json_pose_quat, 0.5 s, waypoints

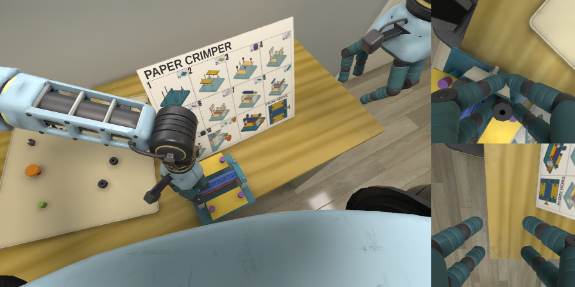R 323 -343 305, 0 0 -100, 97 24 0, 40, tips 19 -28 131, 19 28 131, -19 28 131, -19 -28 132. L 265 27 101, -7 7 -100, 76 65 -1, 0, tips 19 10 128, 19 -6 127, -19 -17 131, -19 16 130. Base. Head -13 63. Camera 114 -16 600, 44 -10 -89, -22 -98 0
{"right": {"position": [0.323, -0.343, 0.305], "rotation": [0.000, 0.616, 0.788, -0.001], "gripper": 0.040, "thumb": [0.019, -0.028, 0.131], "index": [0.019, 0.028, 0.131], "middle": [-0.019, 0.028, 0.131], "ring": [-0.019, -0.028, 0.132]}, "left": {"position": [0.265, 0.027, 0.101], "rotation": [0.047, -0.417, -0.908, -0.016], "gripper": 0.000, "thumb": [0.019, 0.010, 0.128], "index": [0.019, -0.006, 0.127], "middle": [-0.019, -0.017, 0.131], "ring": [-0.019, 0.016, 0.130]}, "base": [0.000, 0.000, 0.000], "head": [-0.221, 1.101]}

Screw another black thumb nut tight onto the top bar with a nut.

{"left": {"position": [0.268, 0.028, 0.097], "rotation": [0.045, -0.502, -0.864, -0.020], "index": [0.019, -0.005, 0.126], "middle": [-0.019, -0.004, 0.126], "ring": [-0.019, 0.004, 0.126]}}
